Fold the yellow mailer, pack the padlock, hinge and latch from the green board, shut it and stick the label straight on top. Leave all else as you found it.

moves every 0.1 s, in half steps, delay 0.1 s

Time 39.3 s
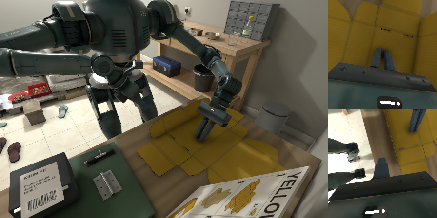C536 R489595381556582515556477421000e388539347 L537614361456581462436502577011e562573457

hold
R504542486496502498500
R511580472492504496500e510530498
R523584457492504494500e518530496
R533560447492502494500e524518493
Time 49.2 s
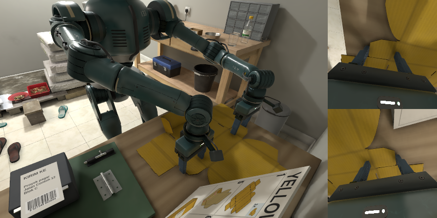C536 R528615336506600505422507437072e455542354 L579615376494600496423493437071e563564451

R508472510508500490500 L490472492492500510500
R502492502504500494500 L498492498496500504500
R494514496498500502500 L506514506502502498500
R492526494 L508526506
R496524498498500502500 L504524502502500498500
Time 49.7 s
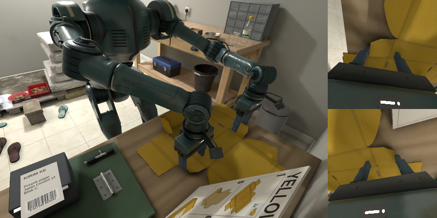C536 R528613336508600506422510438071e453541353 L579613376492600494422490438070e564563452

R504514504 L494514496
R512504510 L490506492
R510502508 L490502492
R508498506 L492498494498500502500
R508488506506498494500 L490490492494500508500
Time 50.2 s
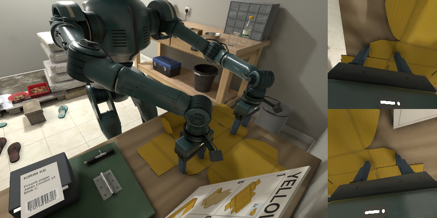C536 R528616336506600505422507438072e455542354 L579616376494600496423493437071e563564451

R510478508510498488495 L490478490490500512495
R510470510512500484500 L488468490488500514500
R514464516514500482490 L484464488484502516489
R518460520521498475500 L478462487479502525500
R527460529527498467482 L467460479473502533483
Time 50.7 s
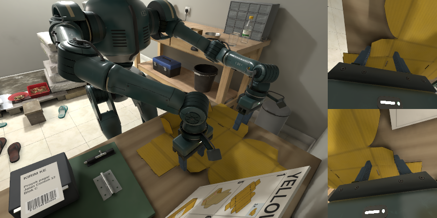C536 R528610335513599510423517439062e450540351 L580610376487599490424483437061e565563454

R537470543529498465500 L451468471473500535500
R541478541523500471482 L451478469477498529482
R545494543519500476500 L447496465481500524500
R547516541515500480495 L449518463483500520494
R541540535514500484500 L457540467486500516500
